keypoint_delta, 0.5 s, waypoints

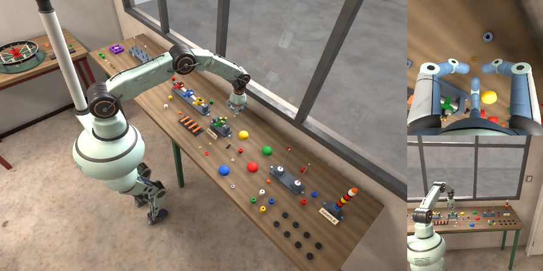R 197 978 1010, 1 100 0, 81 -1 -59, 25, tips 0 -20 133, 18 10 132, -17 10 132. Base. Camera 1021, 0 76 64, 100 0 0

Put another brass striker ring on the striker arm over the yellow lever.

R498544500501499503501500503i500500500m500500500 B500500500
